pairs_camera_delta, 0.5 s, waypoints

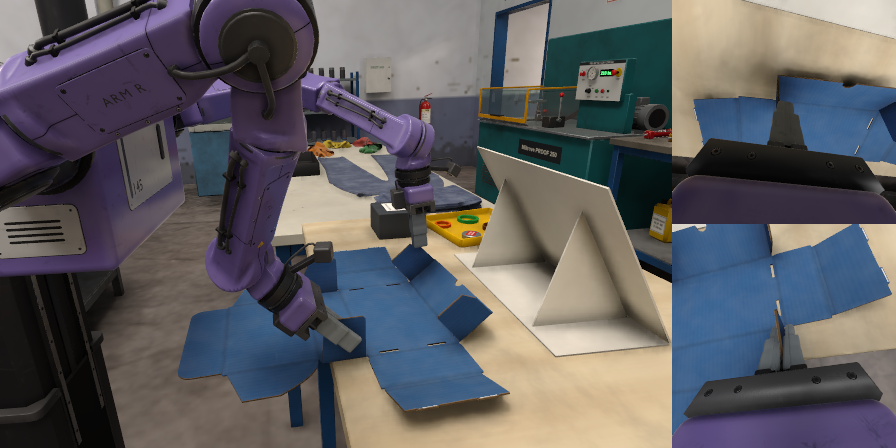R 20 176 659, 73 60 32, 16 30 -94, 7. L 171 33 878, 15 93 32, 12 31 -94, 0. Base. Camera 413, -4 -95 -31

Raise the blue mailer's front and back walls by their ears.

R: position x=+4 y=+0 z=+0 rotation rx=+0.1 ry=+1.8 rz=+0.3 grip=-3 | L: position x=+44 y=-12 z=+29 rotation rx=+1.0 ry=-1.8 rz=-8.0 grip=+3 | base forward=+0 left=+0 turn_left=+0.0
